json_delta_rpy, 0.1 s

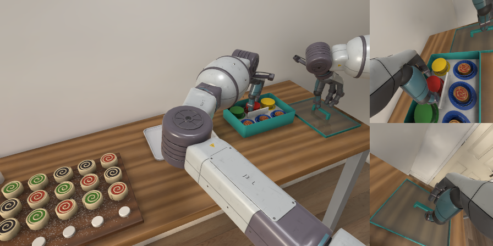R 705 -399 68, 0 0 -100, -10 -99 0, 33, tips 21 31 153, 30 84 154, 6 84 155. L 860 -167 64, 0 0 -100, -56 83 0, 36, tips 21 -19 154, 21 -95 155, 9 -54 91. Camera 103 528 676, 73 -36 -58, -47 -88 -5

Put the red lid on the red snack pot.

{"right": {"grip": 0.27}, "left": {"position": {"x": 0.1, "y": 0.0, "z": -1.3}, "thumb": {"thumb_x": 0.2, "thumb_y": 2.8, "thumb_z": 0.1}, "index": {"index_x": 0.0, "index_y": -2.3, "index_z": 0.1}}}
